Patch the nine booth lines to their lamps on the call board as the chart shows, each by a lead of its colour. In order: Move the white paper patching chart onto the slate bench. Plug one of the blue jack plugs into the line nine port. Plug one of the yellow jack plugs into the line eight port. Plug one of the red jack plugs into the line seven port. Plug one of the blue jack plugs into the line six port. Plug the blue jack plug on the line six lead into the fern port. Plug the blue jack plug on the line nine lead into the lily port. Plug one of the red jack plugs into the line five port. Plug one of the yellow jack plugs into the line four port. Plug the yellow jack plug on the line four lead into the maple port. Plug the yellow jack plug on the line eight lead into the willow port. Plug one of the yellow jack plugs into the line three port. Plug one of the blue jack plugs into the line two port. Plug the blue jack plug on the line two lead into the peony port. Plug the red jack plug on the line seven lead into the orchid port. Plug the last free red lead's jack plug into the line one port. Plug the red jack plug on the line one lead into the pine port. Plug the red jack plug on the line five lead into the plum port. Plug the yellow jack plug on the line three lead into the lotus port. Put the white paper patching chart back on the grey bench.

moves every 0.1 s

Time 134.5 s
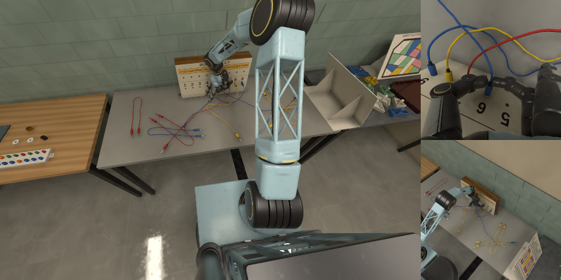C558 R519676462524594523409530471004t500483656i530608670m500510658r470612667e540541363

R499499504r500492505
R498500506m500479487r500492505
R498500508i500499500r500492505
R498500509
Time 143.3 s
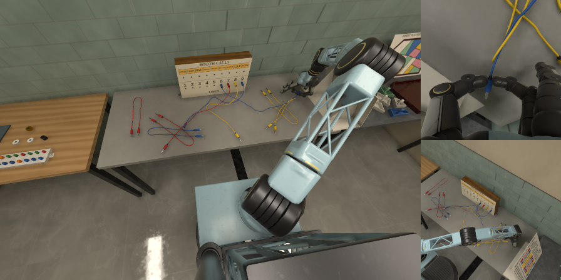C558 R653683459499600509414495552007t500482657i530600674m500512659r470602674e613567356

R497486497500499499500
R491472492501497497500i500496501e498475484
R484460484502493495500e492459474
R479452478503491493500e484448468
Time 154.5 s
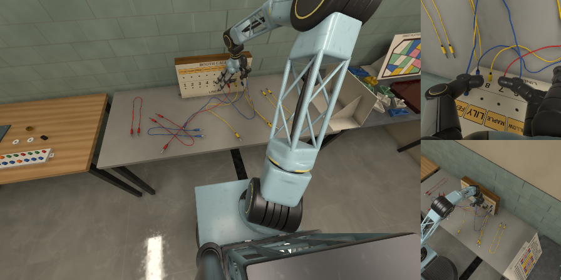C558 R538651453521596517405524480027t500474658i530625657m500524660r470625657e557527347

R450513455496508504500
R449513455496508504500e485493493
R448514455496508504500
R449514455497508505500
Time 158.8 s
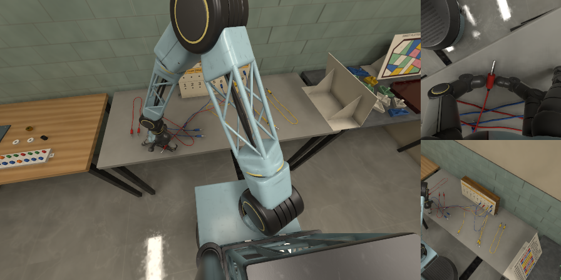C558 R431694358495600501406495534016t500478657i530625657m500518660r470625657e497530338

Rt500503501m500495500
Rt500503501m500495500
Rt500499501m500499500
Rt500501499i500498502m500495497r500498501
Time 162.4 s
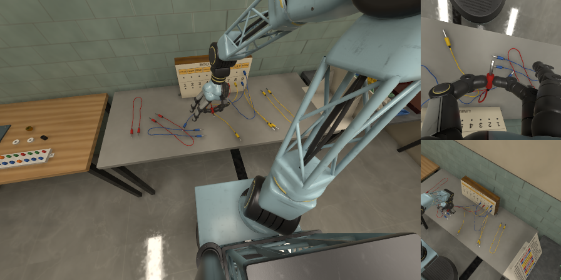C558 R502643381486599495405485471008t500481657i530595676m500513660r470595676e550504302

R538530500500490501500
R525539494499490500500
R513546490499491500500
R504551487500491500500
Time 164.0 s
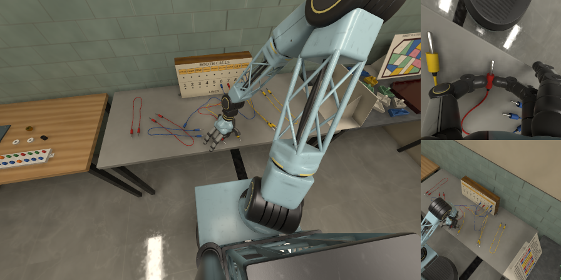C558 R514693372486598488419482444008t500481657i530595676m500513660r470595676e562524341

R500498500t500502499m500497498
Rt500499500m500500501
Rm500501500
Rt500499500
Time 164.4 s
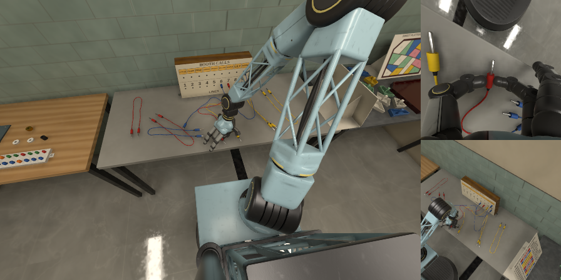C558 R514693372486598488419482444011t500480657i530595676m500514661r470595676e562523341

R500499500t500499500m500501499
R499491500500503500500t500497500m500502499
R497484501501506500500t500492500i500510495m500509499r500510495
R494481502501514500500i500517491m500509500r500516491
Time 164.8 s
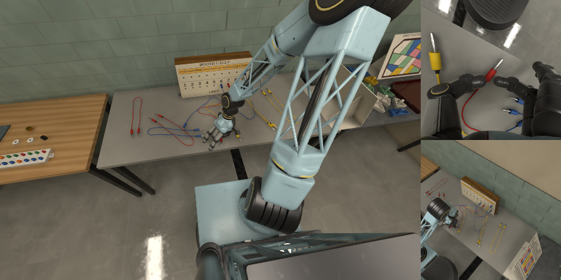C558 R513689372486598489417482447016t500477657i530596675m500517660r470596675e561521337

R490482505501522500500t500496500i500517491r500522487
R487487507501530499500t500500501i500516489r500519488
R484491508501535499500i500514489r500514490
R483495509501535499500i500511491r500508493
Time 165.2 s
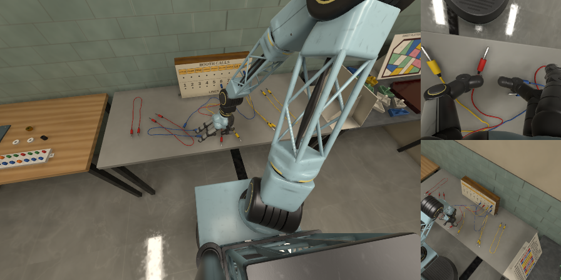C558 R508684375484599497403484484027t500474658i530617663m500524660r470620661e554516330

R484496509501533499500r500504496
R485497508501531499500i500504497
R484497508500530498500r500502499e473496493
R484497509500529498500e477498495
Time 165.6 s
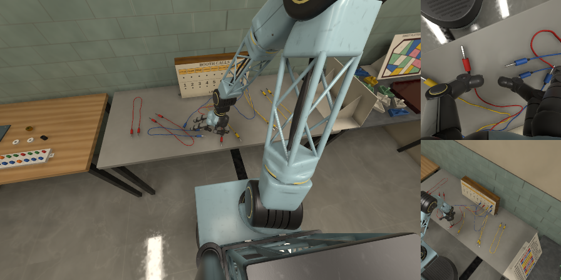C558 R502682379486599505406485529026t500474658i530625657m500524660r470624657e542513327

R485497508501528499500e479499496
R485497508501528499500e479499496
R485497508500528499500e479500497
R484498508500528498500e479501498
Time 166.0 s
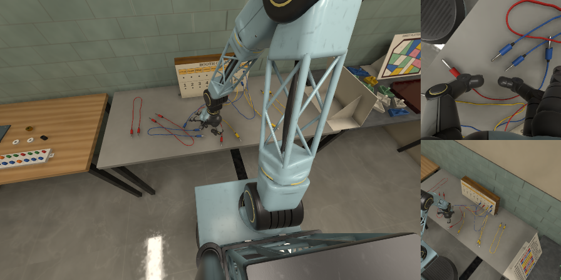C558 R495681382490599510425486565026t500474658i530625657m500524660r470625657e533513326

R484498508500528498500e479502499
R484498508500529499500e480502499
R484498509500529499500e477503498
R483498508500529499500e473503497
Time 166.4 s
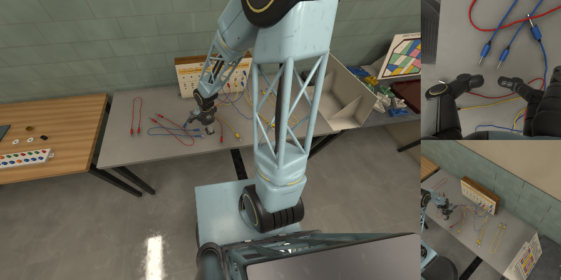C558 R489680386497599512458488590026t500474658i530625657m500524660r470625657e524514326

R481498510500532499500e469504497
R480498510500535498500e467506498
R480499511499537498500e468508499
R479499511499537499500
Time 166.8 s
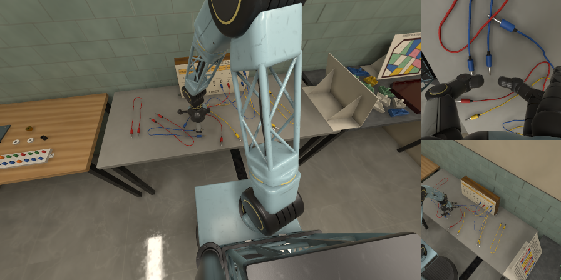C558 R481680390504599510506489599026t500474658i530625657m500524660r470625657e512517325

R479499511499538499500
R480499511499538499500
R479499511499538500500
R480500511499538500500
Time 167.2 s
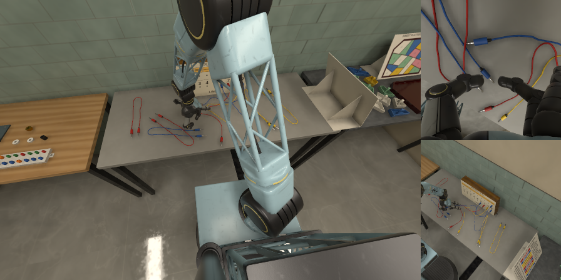C558 R472679395509600504558491581026t500474658i530625657m500524660r470625657e500521326

R481500511499538500500
R481500510499537500500
R482500510499537500500
R483502510499536501500
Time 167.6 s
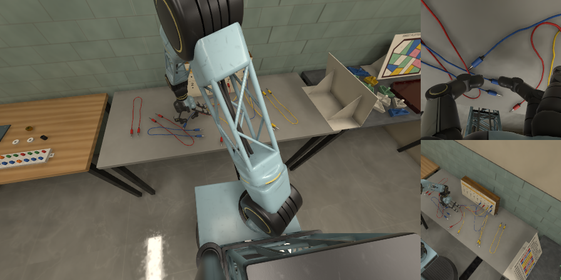C558 R464679399509600497592493539026t500474658i530625657m500524660r470625657e491527328

R485506509499531501500
R488509507499525501500
R492511505500516501500
R496512502500509501500
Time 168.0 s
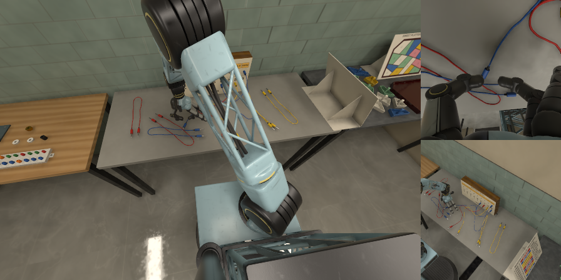C558 R459682402506600493600494503026t500474658i530625657m500524660r470625657e485532331

R499509501
R500504500500501500500
R500501500
hold
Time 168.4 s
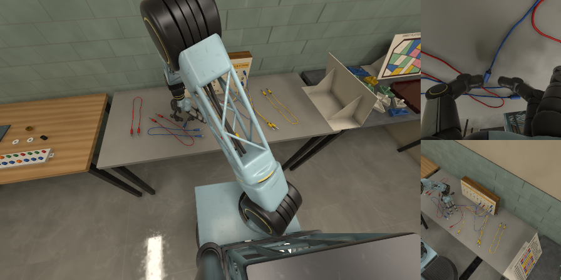C558 R459685402506600493600494499026t500474658i530625657m500524660r470625657e484533332

hold
hold
R500505498
R500512496501499501500
R500517496
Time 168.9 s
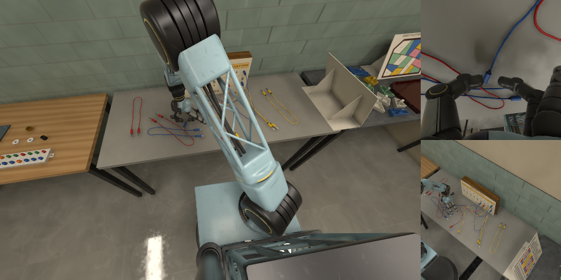C558 R458687401505600493600495500026t500474658i530625657m500524660r470625657e484534332

R500518497
R499515499
R500510499
R500505500
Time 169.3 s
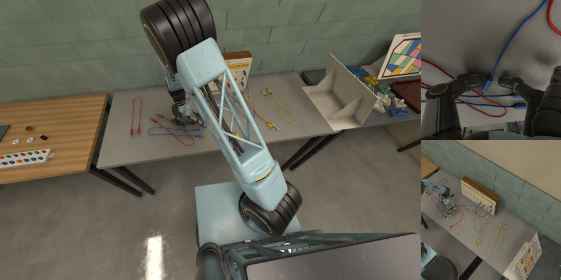C558 R458693400505600493600495500026t500474658i530625657m500524660r470625657e482537335

R501503500
R500502500
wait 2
R501502500t500502500m500497500
R501503500t500504500m500495500
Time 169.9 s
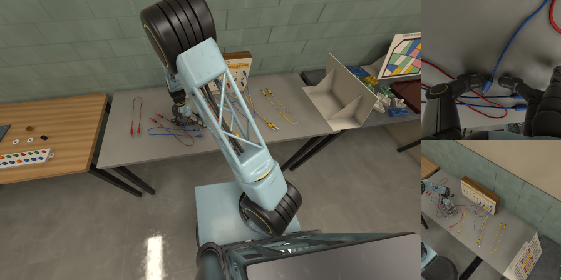C558 R458694401505600494600495500025t500475657i530625657m500524660r470625657e482537335

Rt500504501
Rt500503501m500495500
Rt500502501m500495500
Rt500502501m500495500
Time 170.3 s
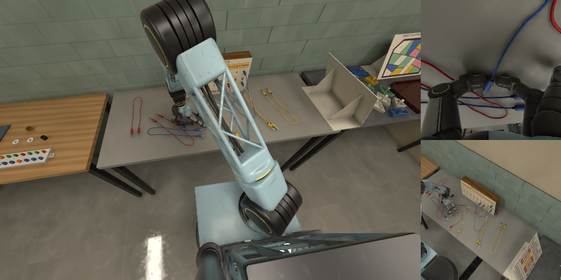C558 R458694401504600494600496500016t500479657i530625657m500518660r470625657e482537335

Rt500502501m500495500
Rt500498501m500499500
Rt500502499i500497503m500493496r500498501
Rt500507496i500493506m500486492r500495504
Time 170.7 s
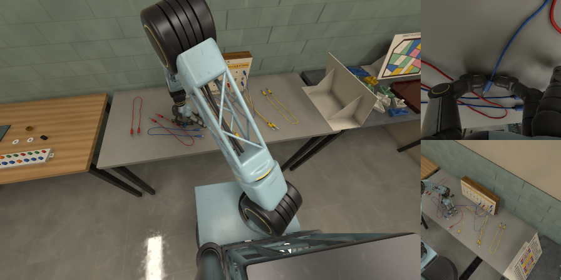C558 R458694401504600494600496500013t500479657i530625657m500515660r470624658e482537335

Rt500511494i500493506m500481488r500493506
Rt500511495i500492506m500483490r500492506
R501499500t500512495i500492506m500483490r500492506
R501495500i500492506m500483491r500492506
